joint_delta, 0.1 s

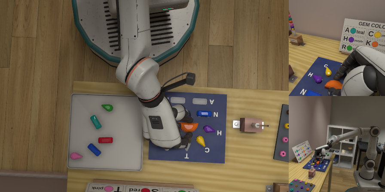R joints 6 -4 118 35 36 -25, 624 80 33, 9 51 -86, 98 -19 -1, 11, tips 21 44 176, 22 88 178, 10 63 90, -14 60 79, -31 60 72. Torso joints 285. Base. Camera 579 -42 1011, -7 1 -100, 15 99 0

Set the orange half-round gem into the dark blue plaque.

R499501500501499500499t500499500m500500500r500500500l501500500
